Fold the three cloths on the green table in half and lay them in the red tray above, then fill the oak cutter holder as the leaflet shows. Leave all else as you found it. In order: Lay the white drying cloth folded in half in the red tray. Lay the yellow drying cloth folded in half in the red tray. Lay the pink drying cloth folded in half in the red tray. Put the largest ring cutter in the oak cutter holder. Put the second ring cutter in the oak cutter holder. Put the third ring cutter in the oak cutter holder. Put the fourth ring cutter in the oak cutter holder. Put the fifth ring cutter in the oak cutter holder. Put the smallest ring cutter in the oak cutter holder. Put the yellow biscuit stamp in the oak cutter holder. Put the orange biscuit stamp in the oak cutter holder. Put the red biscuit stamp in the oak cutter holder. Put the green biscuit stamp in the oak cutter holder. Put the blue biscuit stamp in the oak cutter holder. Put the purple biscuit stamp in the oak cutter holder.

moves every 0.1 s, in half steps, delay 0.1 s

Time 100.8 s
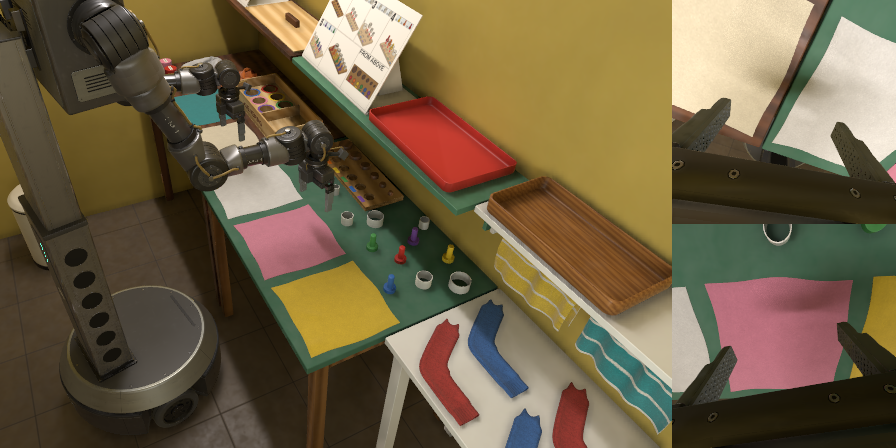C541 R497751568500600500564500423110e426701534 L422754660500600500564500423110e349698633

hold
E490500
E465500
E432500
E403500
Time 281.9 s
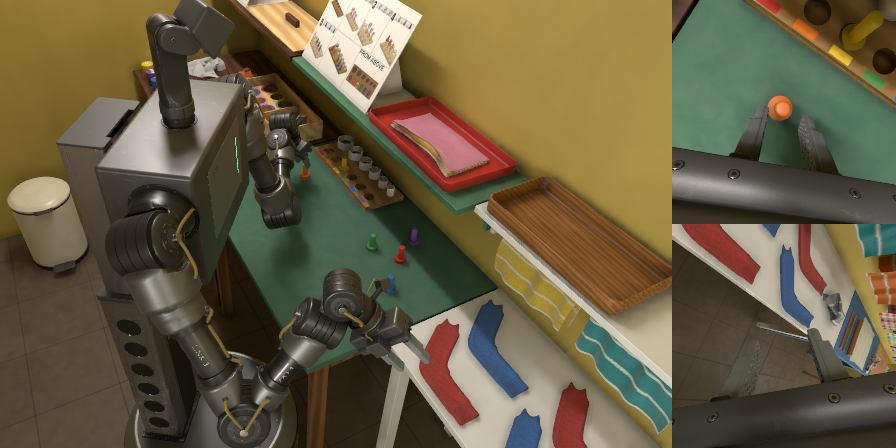C541 R549720404568572486571431485050e468739387 L484769640528591531575500434034e473748550

L498500499
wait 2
L503506502
L505514506
L509522511
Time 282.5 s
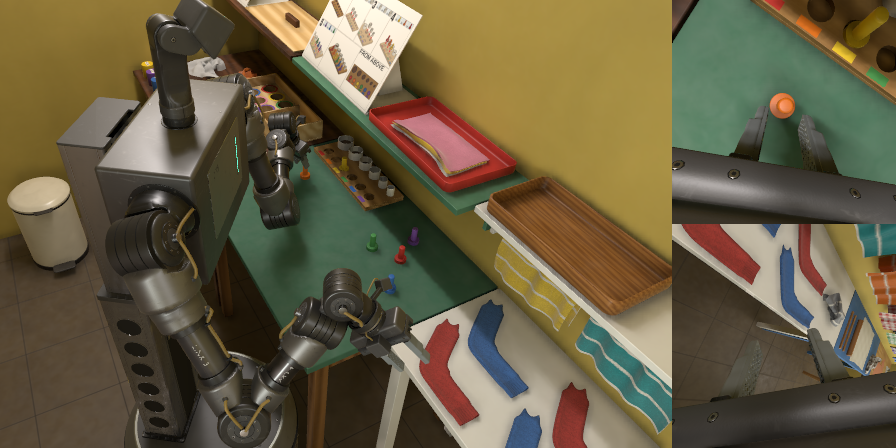C541 R549720404568572486570431485050e468739387 L484770640528591531575500434034e472748550

L511528513
L512530514
L511530513
L507522510
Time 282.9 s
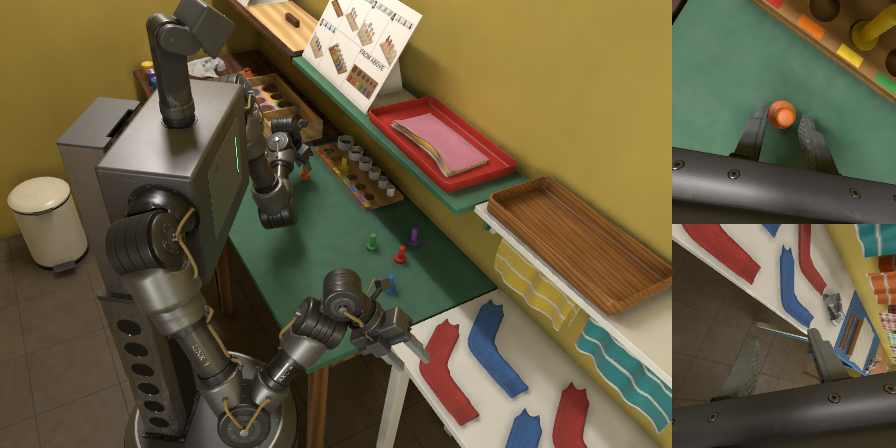C541 R549720404568572486570431485050e468739387 L486775642528591531575500434034e470748551

L504516508
hold
L502502501
hold
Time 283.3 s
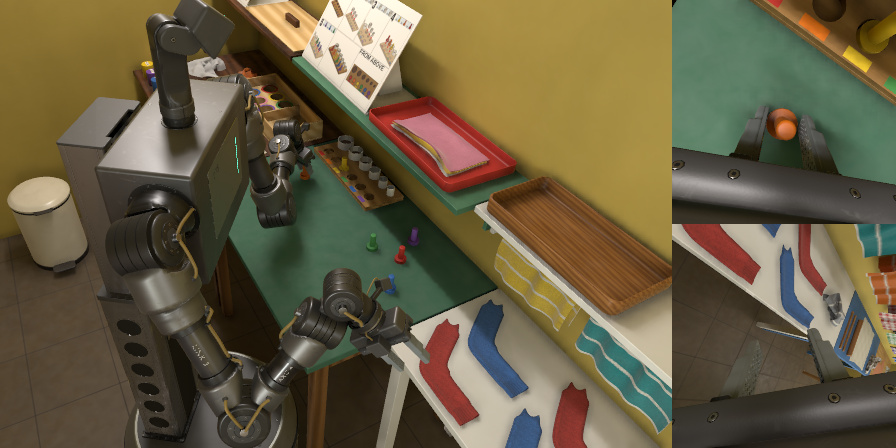C541 R549720404568572486570431485050e468739387 L487779644528591531575500434034e469749552

hold
hold
L500500500500500500497
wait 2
L500500500500500500497
hold
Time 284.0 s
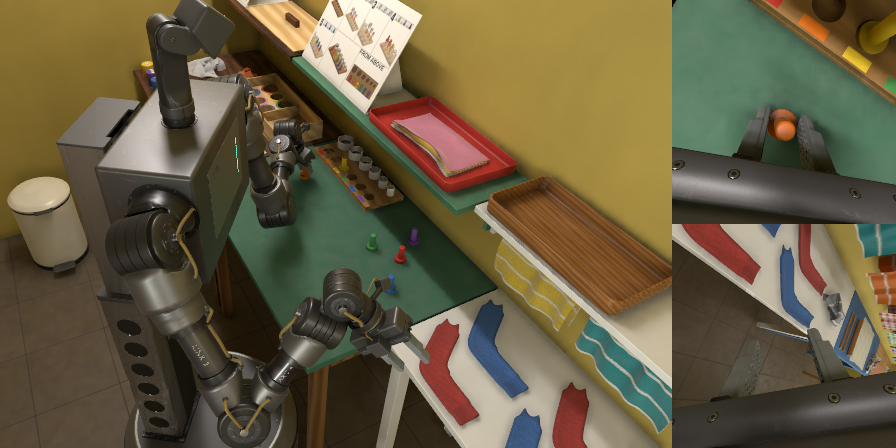C541 R549720404568572486570431485050e468739387 L487779644528591531575500434031e469749552

L500500500500500500497
hold
L500498500500500500497
hold
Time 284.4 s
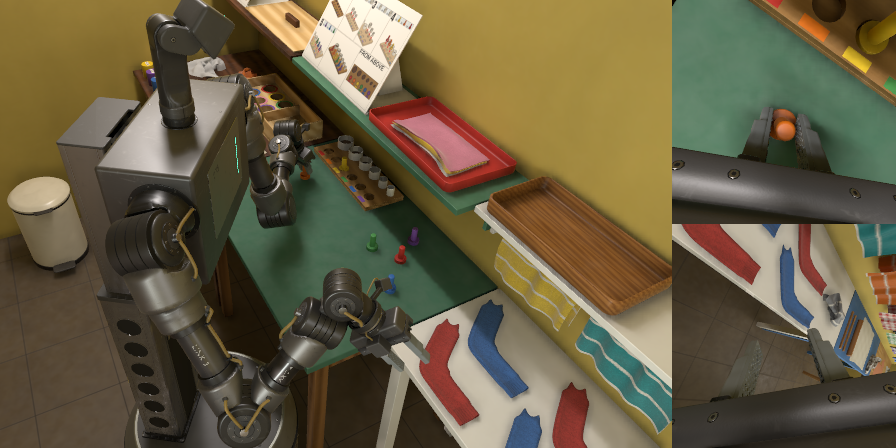C541 R549720404568572486570431485050e468739387 L488779644528591531575500434025e469749551

L500500500500500500497
hold
L500500500500500500497
hold
